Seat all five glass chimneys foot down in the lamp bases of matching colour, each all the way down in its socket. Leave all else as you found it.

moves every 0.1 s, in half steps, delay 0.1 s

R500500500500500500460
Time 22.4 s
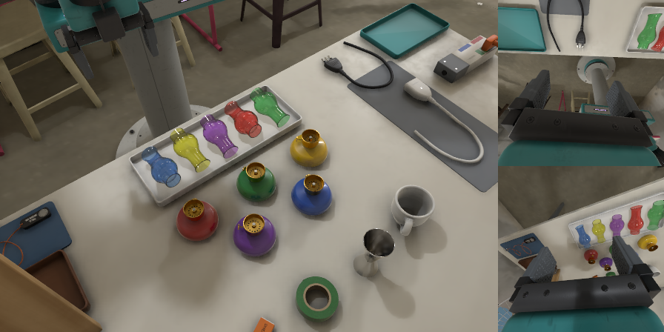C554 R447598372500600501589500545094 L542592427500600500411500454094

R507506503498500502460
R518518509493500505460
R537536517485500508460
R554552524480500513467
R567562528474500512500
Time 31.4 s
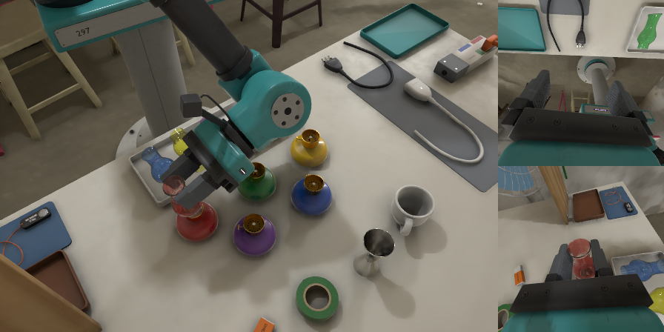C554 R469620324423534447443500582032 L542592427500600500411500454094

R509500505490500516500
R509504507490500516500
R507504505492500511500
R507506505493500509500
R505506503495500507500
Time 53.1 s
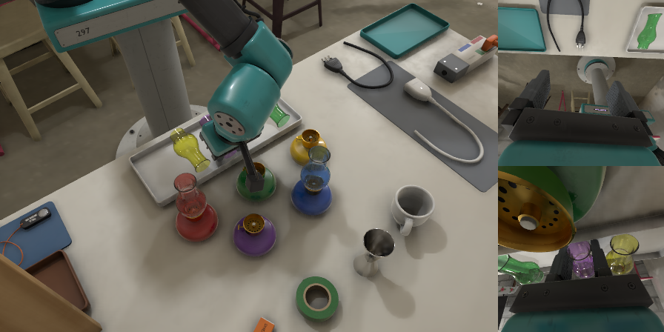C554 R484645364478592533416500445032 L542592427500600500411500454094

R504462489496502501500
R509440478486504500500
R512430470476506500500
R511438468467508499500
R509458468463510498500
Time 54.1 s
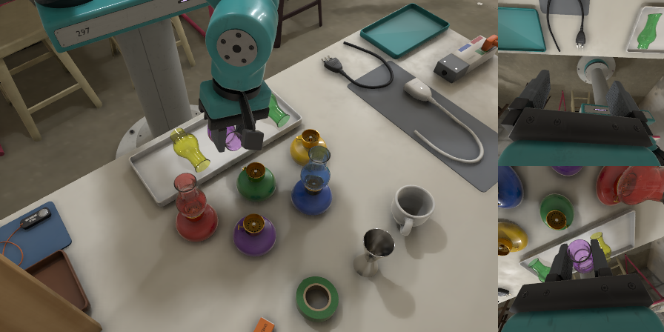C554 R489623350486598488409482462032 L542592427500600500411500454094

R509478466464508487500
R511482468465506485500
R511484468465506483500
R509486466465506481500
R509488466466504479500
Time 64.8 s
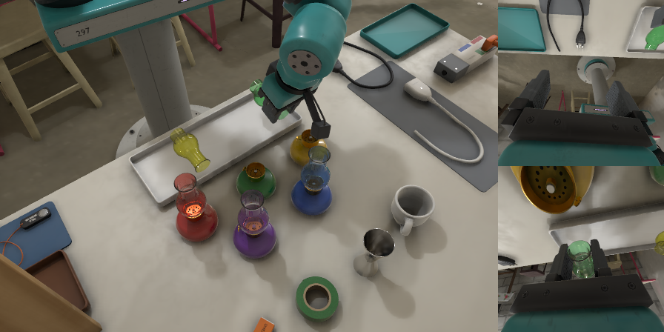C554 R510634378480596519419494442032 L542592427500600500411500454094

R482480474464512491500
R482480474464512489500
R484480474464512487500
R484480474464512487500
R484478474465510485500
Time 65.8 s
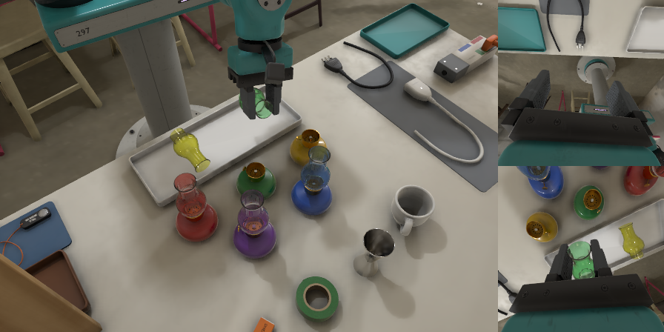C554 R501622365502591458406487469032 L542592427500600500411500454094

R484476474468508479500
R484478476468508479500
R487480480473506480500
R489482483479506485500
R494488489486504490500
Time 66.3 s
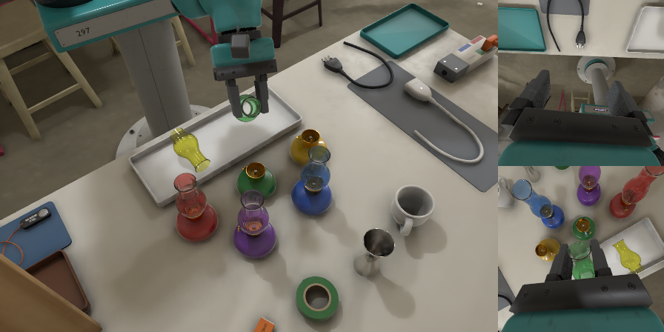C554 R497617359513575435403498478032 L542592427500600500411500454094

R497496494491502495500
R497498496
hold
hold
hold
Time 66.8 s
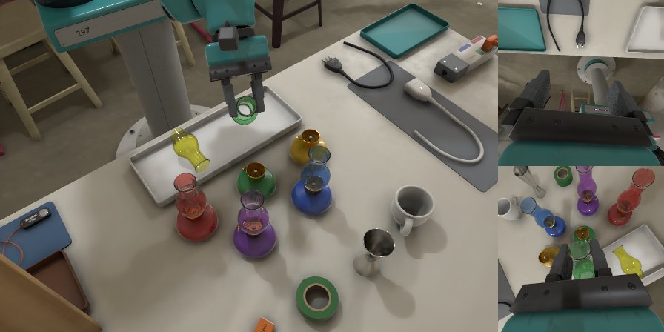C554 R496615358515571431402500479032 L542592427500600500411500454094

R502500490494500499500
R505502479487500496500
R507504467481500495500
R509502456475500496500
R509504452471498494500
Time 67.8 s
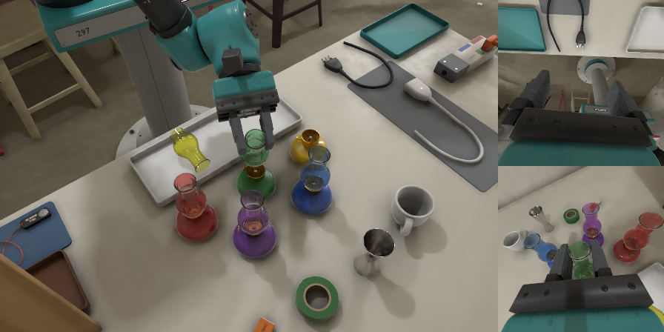C554 R500618340519541411402499479032 L542592427500600500411500454094

hold
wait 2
R500502498
R500506498498500500500
R500510498
R501510496498500500500
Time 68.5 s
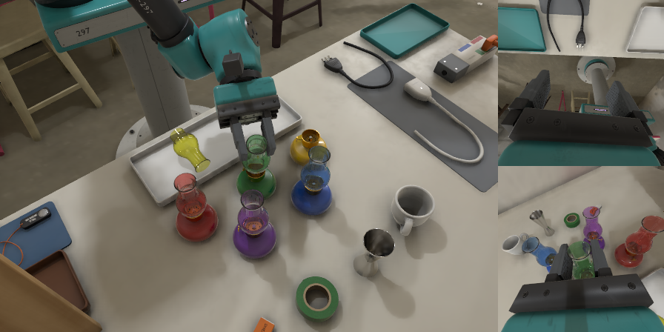C554 R500619339519538409402500479032 L542592427500600500411500454094

R499506496496500499500
R498502500490500498500
R499500506483500496500
R499500508481500497500
R500502510483500496500
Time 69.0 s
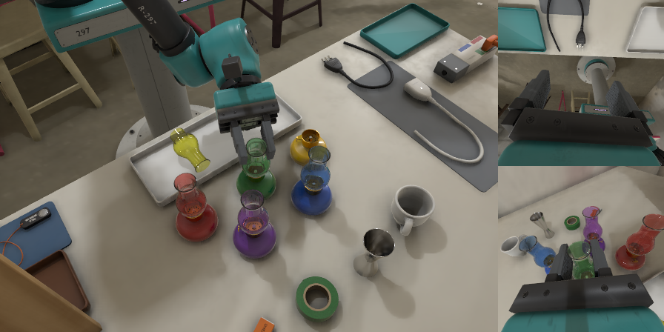C554 R500620339520529406402499479032 L542592427500600500411500454094

R498500510483500496500
R498500510483500496500
R499504508485500496500
R499506506490500498500
R499508504494500499500
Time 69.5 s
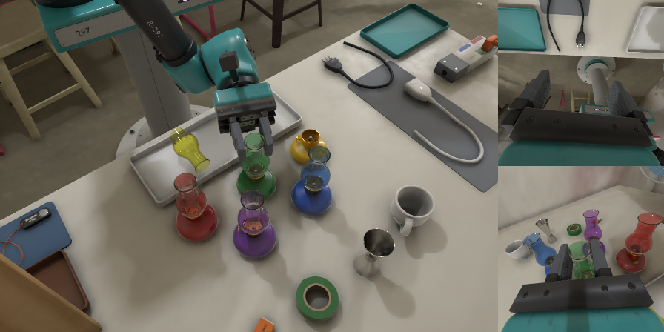C554 R500620342521514403402500479032 L542592427500600500411500454094

R498508502496500499500
R500508500
hold
hold
R500500500500500500500
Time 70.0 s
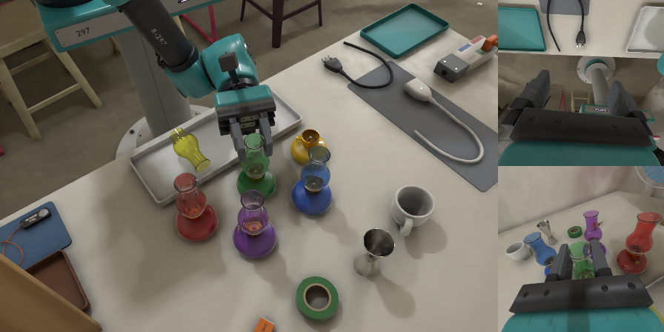C554 R500621342521511403402499479032 L542592427500600500411500454094

hold
hold
hold
R500500500500500500511
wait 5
R496490515504500501500
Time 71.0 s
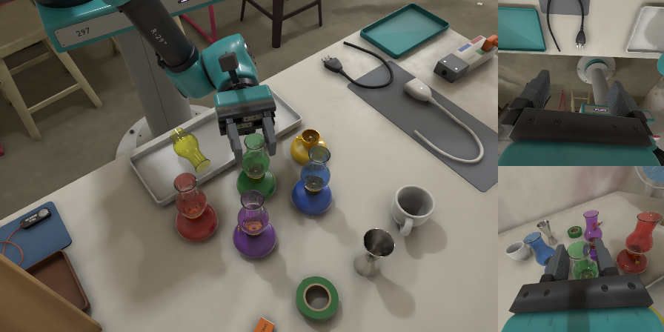C554 R500621342521511403402499479043 L542592427500600500411500454094

R490480530507500503500
R484468539513500508500
R479464538521500515500
R478472526527500520500
R479490511534500521500
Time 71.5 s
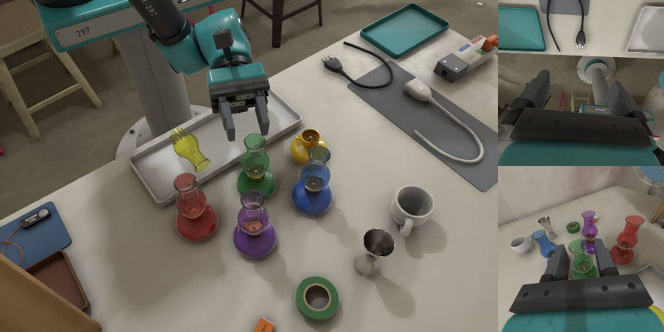C554 R496615349520521404402495478043 L542592427500600500411500454094

R482498503534500521500
R482498501534498521500
R482502501536498521500
R480504501535498519500
R480506503535498517500
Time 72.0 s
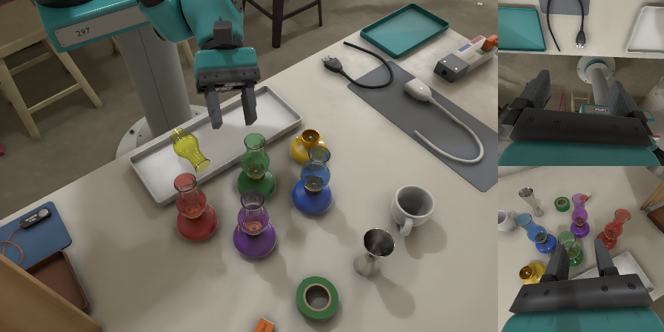C554 R491614351513556418405482473043 L542592427500600500411500454094

R480508501535496517500
R482512503537496517500
R480514503537496517500
R481518505537494515500
R481520505536494513500
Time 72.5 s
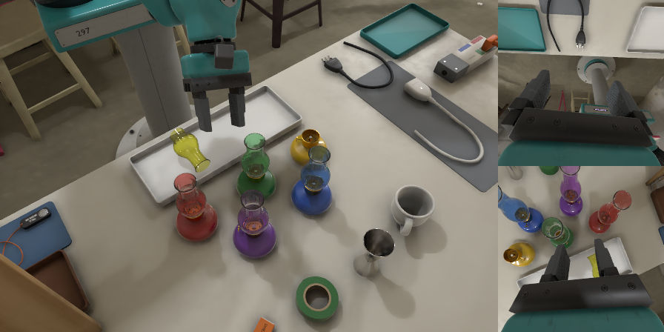C554 R485617352505581441410478463043 L542592427500600500411500454094

R481524505536496513500
R481526505536494513500
R481530505536492513500
R481530507536492513500
R481532507538494510500
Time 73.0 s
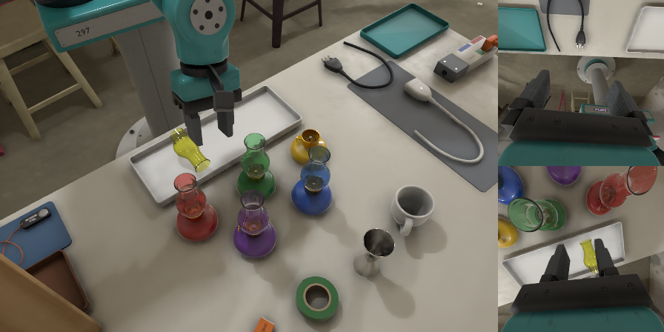C554 R480624353497596472415483451043 L542592427500600500411500454094

R479534507538492510500
R479536507538492510500
R481538507538492508500
R485532506533492507500
R487526506527492504500
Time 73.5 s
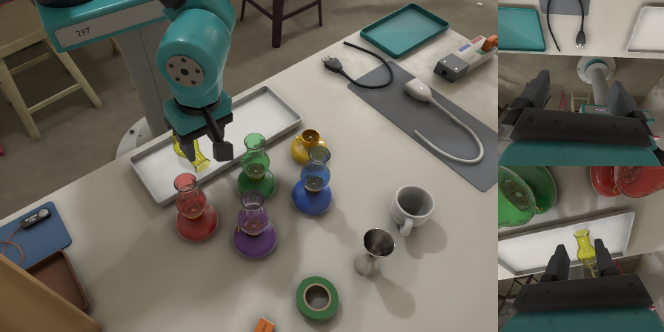C554 R475632354491600502419494442043 L542592427500600500411500454094

R490518503517496504500
R496508501509498503500
R500502500
R498500500502500500500
hold
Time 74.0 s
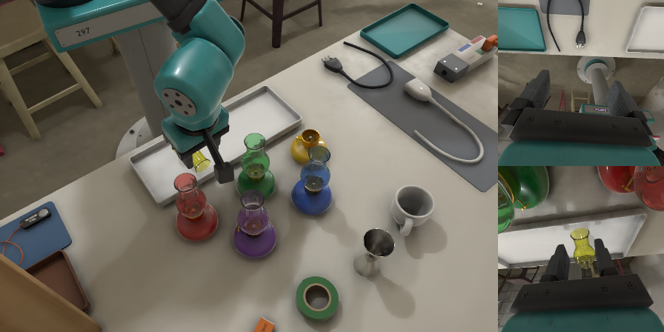C554 R473636355488598516421501438043 L542592427500600500411500454094

R500500500
R500502500
R498512502498502500500
R496524503496504501500
R495534505
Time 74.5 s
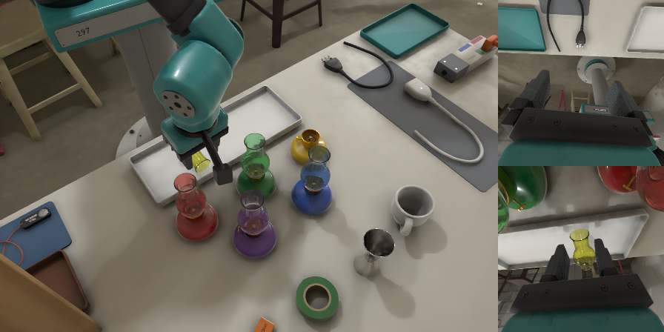C554 R473639355488598516421500439043 L542592427500600500411500454094

R495536505
R497532505
R499524504
R498514502
R498508500
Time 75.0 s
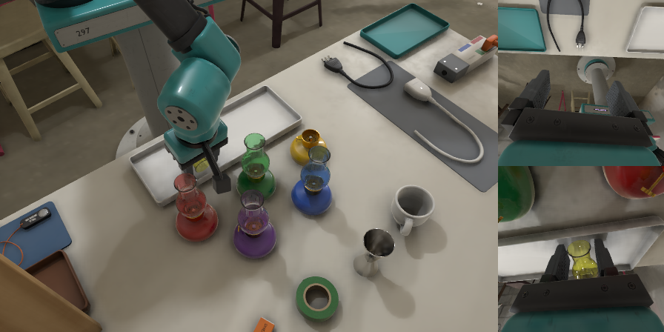C554 R472646357488598515420500440043 L542592427500600500411500454094

hold
hold
R500500500500500500460
R500500500500500500460
R500500500500500500460
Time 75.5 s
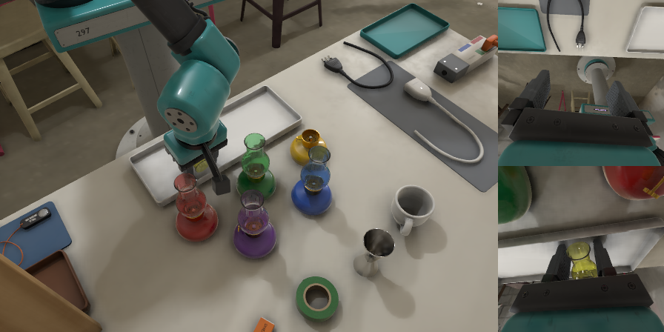C554 R472647357488598515420500440033 L542592427500600500411500454094

hold
hold
hold
R502482500498500500500
R508462501496502499500
R521444505486504498500
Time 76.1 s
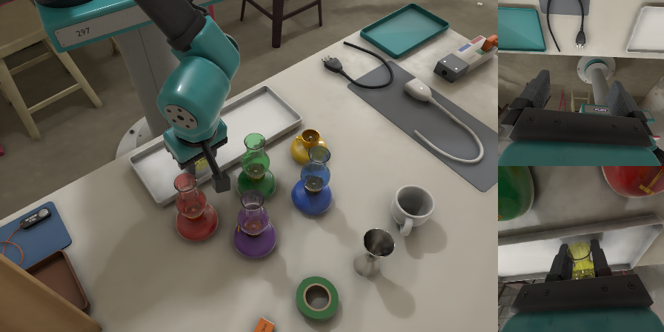C554 R473643357489598514420499440032 L542592427500600500411500454094

R532440511474504500500
R541452516465504499500
R543470520463504496500
R546478521464504491500
R548478523462504488500
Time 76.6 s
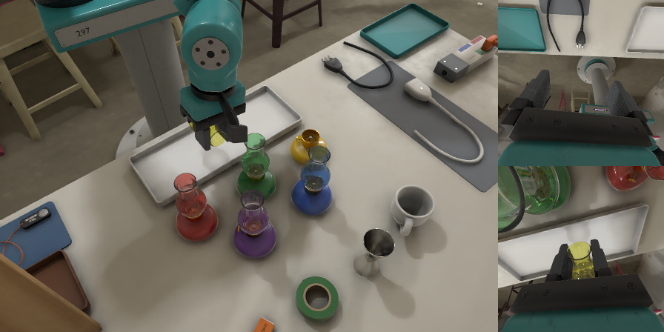C554 R483631361492598484417484446032 L542592427500600500411500454094

R546480521463504485500
R546480521465502485500
R548480521467502483500
R548478523466502479500
R548478523468500479500
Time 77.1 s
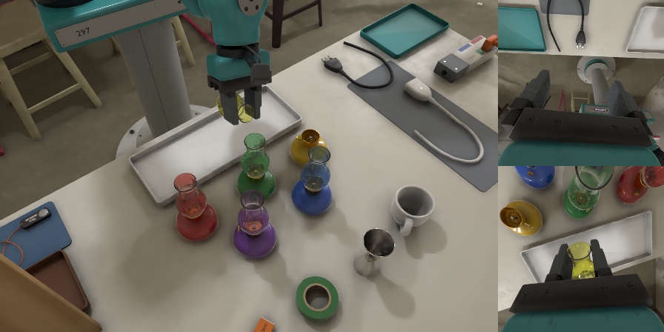C554 R496625367505588453413481454032 L542592427500600500411500454094

R550478525468500477500
R548478523470498474500
R546476523471498472500
R548476523473496472500
R548478525475494471500
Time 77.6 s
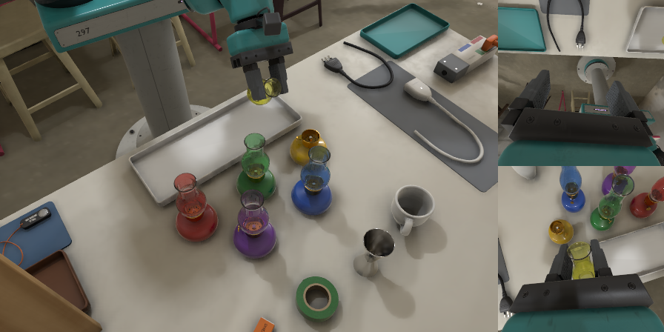C554 R509619374525569432410490457032 L542592427500600500411500454094

R542480522480496475500
R535482519484496478500
R522488511490496485500
R511496506495498493500
hold
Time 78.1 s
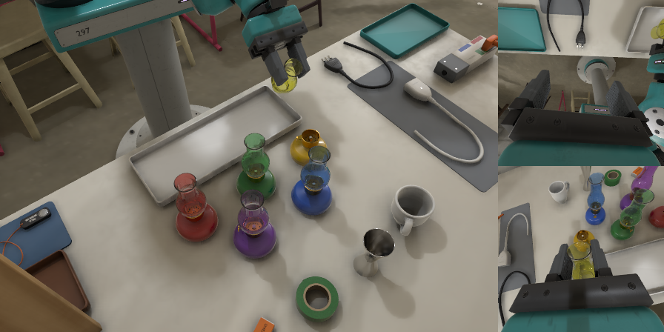C554 R517615378538554425411500455032 L542592427500600500411500454094

R502500500
hold
hold
R506500485495500497500
R515500465491500493500
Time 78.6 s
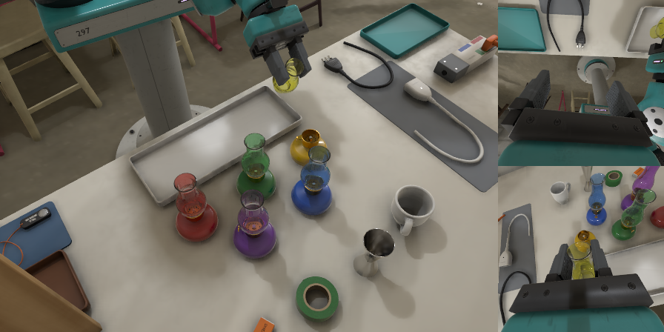C554 R517615378538554425411500455032 L542592427500600500411500454094

R526504445485498492500
R532506432480498491500
R533512428478500489500
R530512435480500489500
R522510456487498492500
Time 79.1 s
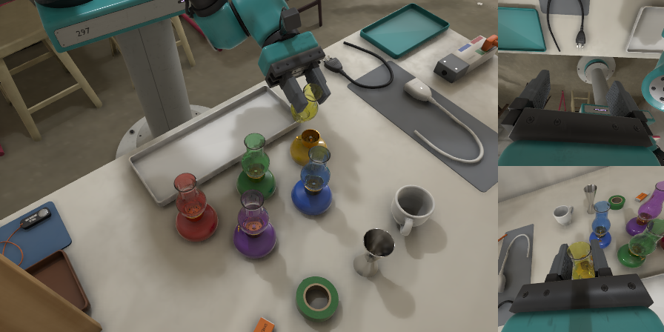C554 R526618360542537417411500455032 L542592427500600500411500454094

R512504474491498495500
hold
R501500496
R500500500
hold
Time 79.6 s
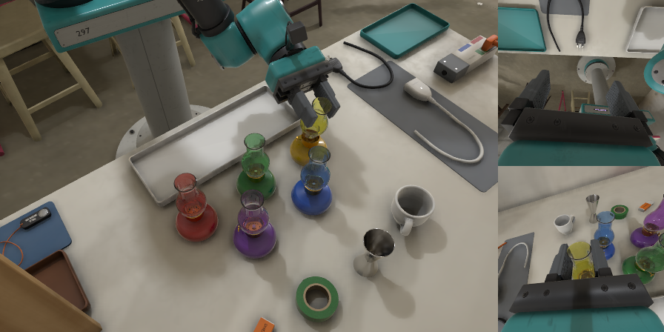C554 R527618357544533416411500454032 L542592427500600500411500454094

hold
R500504500
R502510500500502500500
R502510498
R503508495498500500500
R501506496493500497500
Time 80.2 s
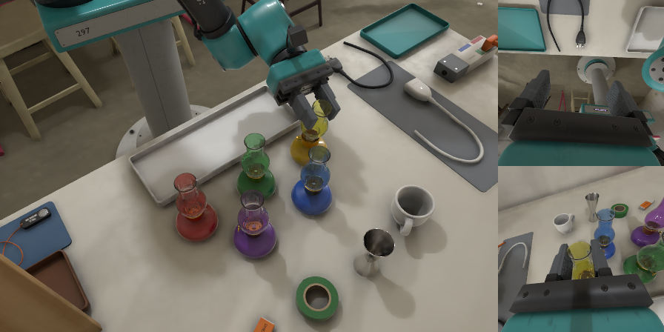C554 R528620357543532416411500455032 L542592427500600500411500454094

R498504502489500494500
R497500507487500492500
R495500509485500492500
R496500511483500493500
R495502509483500493500
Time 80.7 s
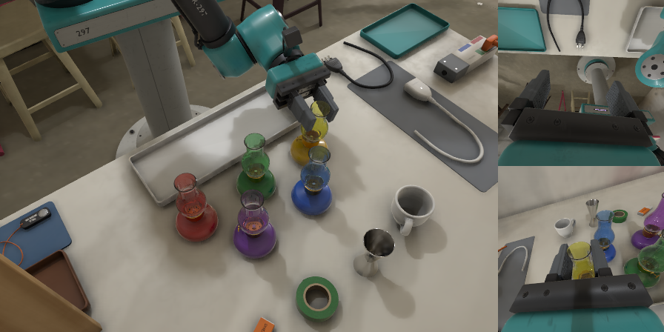C554 R527620358544520413411500455032 L542592427500600500411500454094

R495502509485500492500
R497504509489500494500
R499506506491500495500
R498508502
R498508502498500498500
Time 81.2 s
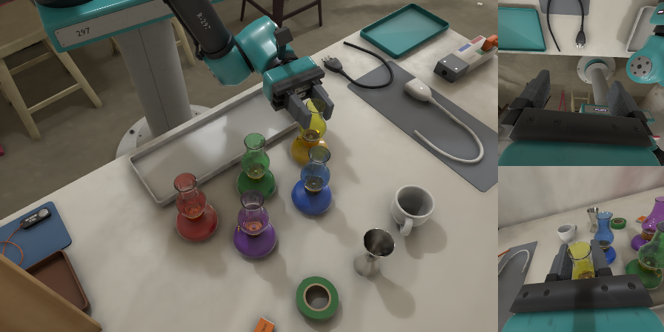C554 R526621360545507411411500455032 L542592427500600500411500454094

R498510500
hold
hold
R500500500500500500500
hold
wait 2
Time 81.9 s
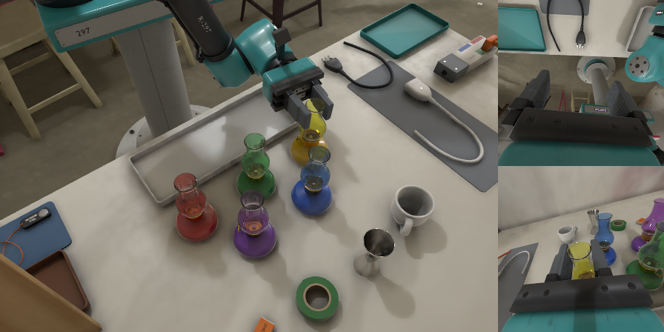C554 R526621360545506411411500454032 L542592427500600500411500454094

R500500500500500500510
hold
hold
hold
hold
R495494509502500502500
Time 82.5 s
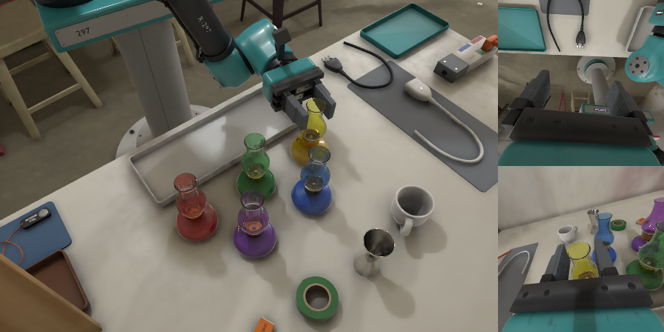C554 R526621360545506411411500454042 L542592427500600500411500454094

R486484524
R477462546
R469440563
R468432568
R468432566
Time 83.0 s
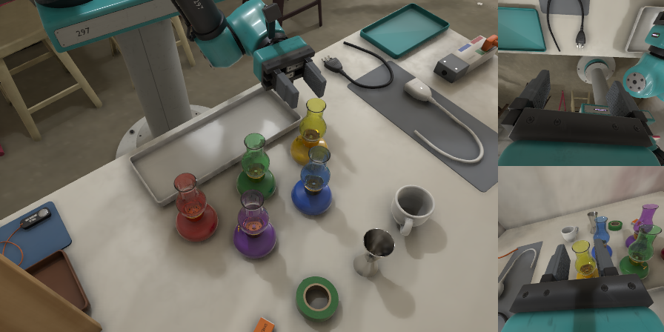C554 R520611371546507411411500454042 L542592427500600500411500454094

R474446553
R483466533
R492486515
R499494504
hold
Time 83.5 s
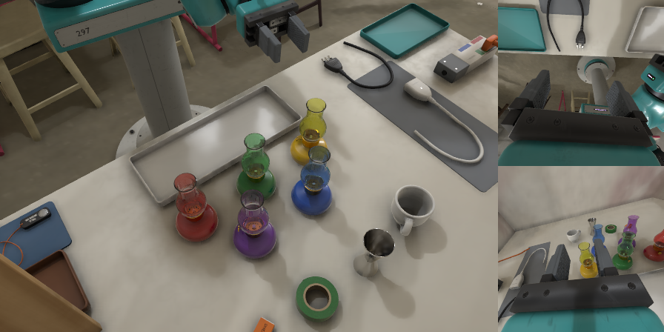C554 R515601381545507411411500454042 L542592427500600500411500454094

hold
hold
hold
hold
hold
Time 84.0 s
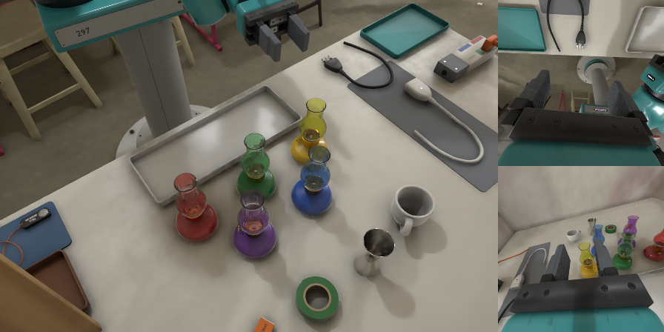C554 R515601381545507411411500455042 L542592427500600500411500454094

hold
hold
hold
hold
hold
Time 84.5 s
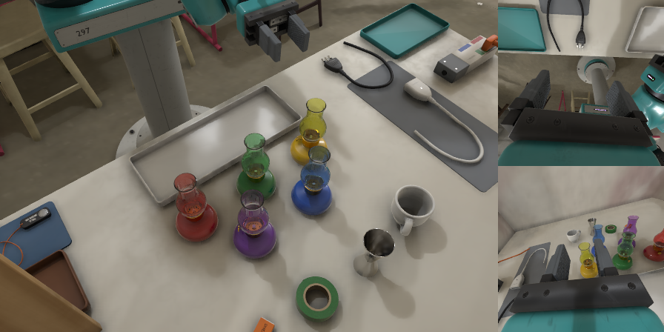C554 R515601381545507411411500455042 L542592427500600500411500454094

done
